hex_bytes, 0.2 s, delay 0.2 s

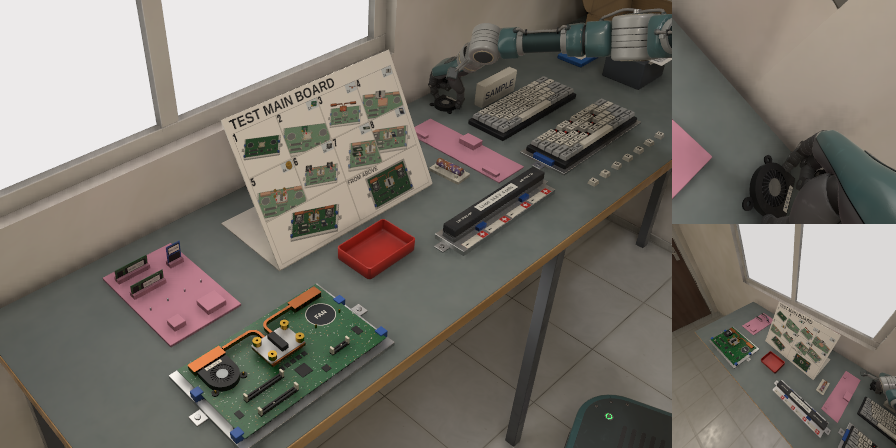R 276 986 1724, 14 98 15, -73 -1 68, 33, tips 15 13 124, 15 79 126, 6 44 71, -10 40 63, -21 39 57. Base. Camera 1802, 0 63 78, 100 0 0

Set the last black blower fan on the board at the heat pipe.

7FA7FC7DF800800800D0D8008008008008008008008017EB8008017ED7FF80D7F4800800800
